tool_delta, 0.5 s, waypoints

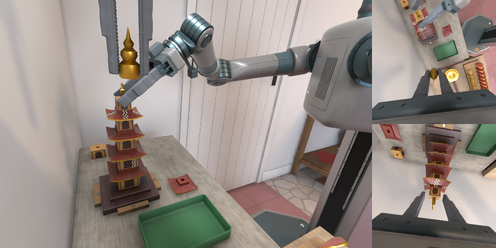R -152 112 453, -69 64 -34, 44 0 -90, 59. L -75 19 259, 0 100 -1, 97 0 23, 26. Base. Camera 396, 2 35 93, 100 -6 0

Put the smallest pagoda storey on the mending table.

R500500500501500501442 L500500500500500500474 B501500500
